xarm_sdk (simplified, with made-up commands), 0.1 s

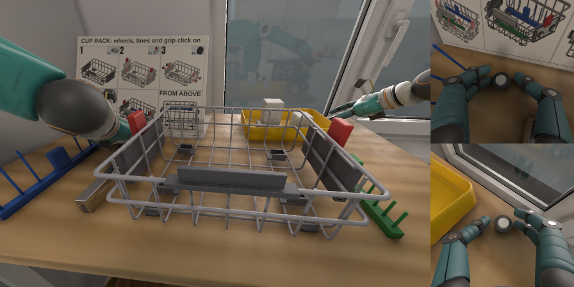R 592 -578 21, 78 9 -61, 26 -94 20, 40, tips 0 -30 146, 12 28 147, -12 28 147. L 627 109 20, 79 6 -61, -7 -98 -19, 40, tips 0 30 146, 12 -28 147, -12 -28 147. Base. Head -16 31. Camera 193 -25 231, 82 -24 -51, -28 -96 0
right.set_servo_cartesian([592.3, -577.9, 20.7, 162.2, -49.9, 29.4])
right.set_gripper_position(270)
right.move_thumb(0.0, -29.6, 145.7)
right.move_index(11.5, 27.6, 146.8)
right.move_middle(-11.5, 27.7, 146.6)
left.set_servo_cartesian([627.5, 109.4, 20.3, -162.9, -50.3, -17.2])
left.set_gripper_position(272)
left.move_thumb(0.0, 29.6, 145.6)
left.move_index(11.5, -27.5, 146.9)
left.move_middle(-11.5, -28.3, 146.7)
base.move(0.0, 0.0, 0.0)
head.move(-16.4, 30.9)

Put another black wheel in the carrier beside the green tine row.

right.set_servo_cartesian([592.5, -579.0, 19.7, 161.8, -49.5, 29.8])
right.set_gripper_position(202)
right.move_thumb(0.0, -24.6, 145.7)
right.move_index(11.5, 22.6, 146.8)
right.move_middle(-11.5, 22.7, 146.6)
left.set_servo_cartesian([628.2, 111.3, 18.2, -162.1, -49.8, -17.6])
left.set_gripper_position(216)
left.move_thumb(0.0, 24.6, 145.6)
left.move_index(11.5, -21.5, 146.9)
left.move_middle(-11.5, -23.3, 146.7)
base.move(0.0, 0.1, 0.0)
